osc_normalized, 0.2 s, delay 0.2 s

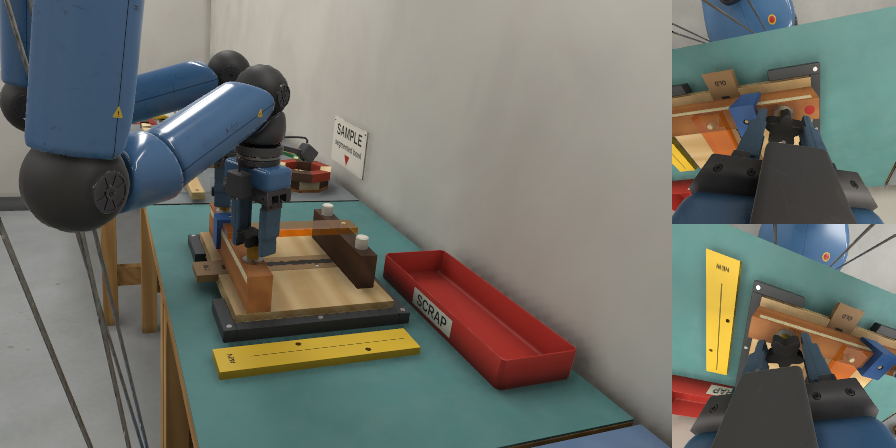R 290 -99 995, 0 0 -100, -28 96 0, 47. L 340 126 995, 0 0 -100, 53 85 0, 47. Base. Camera -86 -838 1326, 55 77 -33, 83 -55 10

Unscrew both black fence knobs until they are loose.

[0.000, 0.000, 0.000, 0.000, 0.000, 0.000, -0.26, 0.000, 0.000, 0.000, 0.000, 0.000, 0.000, -0.26, 0.000, 0.000, 0.000]
